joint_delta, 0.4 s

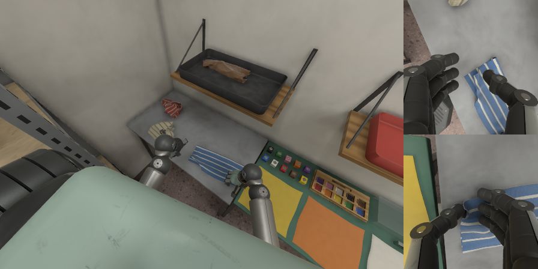R joints -7 -5 -17 97 -16 -84 -53, 412 -33 21, 9 17 -98, 7 98 18, 19, tips 0 -18 144, 23 18 146, 0 18 147, -23 18 147. L joints -20 3 0 125 18 -77 129, 440 298 132, 46 11 -88, 75 -58 31, 35, tips 0 27 145, 23 -25 147, 0 -25 147, -23 -25 146. Torso joints 838. Base. Head 23 54. Camera 117 29 814, 54 22 -81, 39 -92 0

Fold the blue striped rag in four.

R496495510493494509494509t500491503i500500501 L501501499500501498500501t500501500i500500500m500500500r500499500 B500500500 E499500
